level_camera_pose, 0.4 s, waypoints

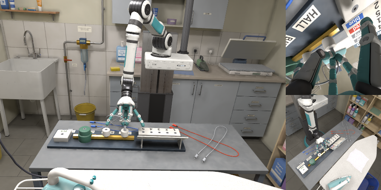R -62 594 958, 2 68 -73, 2 -73 -68, 4, tips 0 -7 144, 98 -32 141, 8 8 146, -9 8 146, -98 -32 140. Base. Camera 706, 2 40 92, 100 -6 0
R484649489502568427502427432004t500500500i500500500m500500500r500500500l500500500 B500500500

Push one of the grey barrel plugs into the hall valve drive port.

R485651490502569427502427431000m495497498r505497498l500500501
